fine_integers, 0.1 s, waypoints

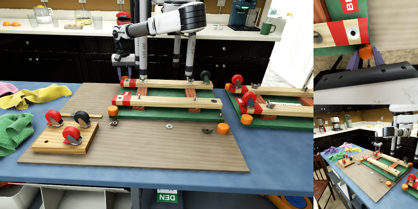R 329 -286 856, 1 0 -100, -13 -99 -1, 39. Base. Camera 1240 -329 1263, -82 19 -54, 22 98 2
32924,-28637,85567,-31300,1980,-170,3852,0,0,0

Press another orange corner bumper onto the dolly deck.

32924,-28643,85160,-31262,1945,-57,45,19,36,-3
